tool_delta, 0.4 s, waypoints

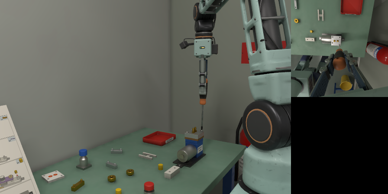R 218 131 981, 0 100 0, 31 0 95, 30. Base. Camera 402, 0 16 99, 100 2 0

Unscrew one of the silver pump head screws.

R504497500500500609491 B500500500
